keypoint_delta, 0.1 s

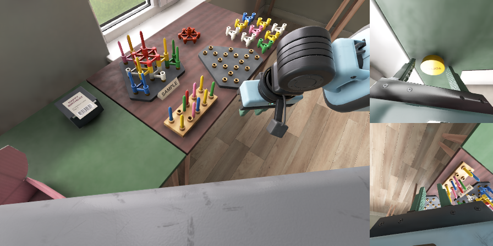R 170 376 275, -2 96 27, -100 0 -9, 30. L -845 587 63, -32 93 -17, 48 0 -88, 78. Base. Head -6 58. Camera 606, 0 85 53, 100 0 0

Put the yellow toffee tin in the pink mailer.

R500500500 L500500500498500503502499496 B500500500
